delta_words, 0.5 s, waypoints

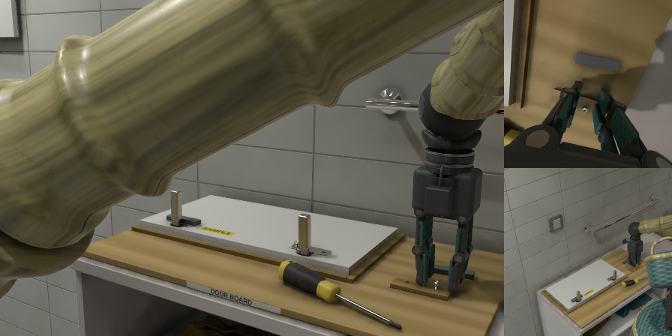R 268 302 731, 1 100 1, 84 0 -55, 30. Camera 344, 0 21 98, 100 0 0

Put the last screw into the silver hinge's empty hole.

R near 1 tipleft 1 close 30
